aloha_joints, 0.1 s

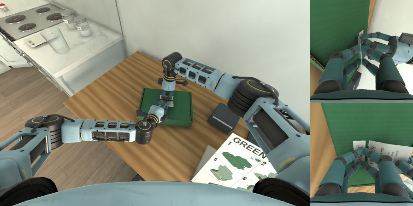R joints 71 14 -83 60 -103 84 53, 541 -63 88, -7 4 -100, -99 12 7, 0, tips 19 -3 130, 19 9 132, -19 7 132, -19 -7 131. L joints 49 28 -96 111 -20 -63 -86, 469 -42 111, 82 -38 -42, 43 -6 90, 0, tips 19 5 129, 19 -8 131, -19 -6 130, -19 7 130. Torso joints 793. Base. Head 0 56. Camera 123 0 642, 56 0 -83, 0 -100 0
[0.849, 0.484, -1.681, 1.936, -0.353, -1.097, -1.496, 0.00, 0.019, 0.005, 0.129, 0.019, -0.008, 0.131, -0.019, -0.006, 0.130, -0.019, 0.007, 0.130, 1.236, 0.237, -1.451, 1.055, -1.798, 1.459, 0.928, 0.00, 0.019, -0.003, 0.130, 0.019, 0.009, 0.132, -0.019, 0.007, 0.132, -0.019, -0.007, 0.131, 0.793, 0.000, 0.000, 0.000, 0.002, 0.977]

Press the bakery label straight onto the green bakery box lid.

[0.851, 0.484, -1.680, 1.936, -0.350, -1.095, -1.497, 0.00, 0.019, 0.005, 0.129, 0.019, -0.008, 0.131, -0.019, -0.005, 0.129, -0.019, 0.006, 0.129, 1.227, 0.235, -1.451, 1.042, -1.798, 1.446, 0.917, 0.00, 0.019, 0.014, 0.120, 0.019, -0.021, 0.113, -0.019, -0.023, 0.112, -0.019, 0.021, 0.112, 0.793, 0.000, 0.000, 0.000, 0.003, 0.977]
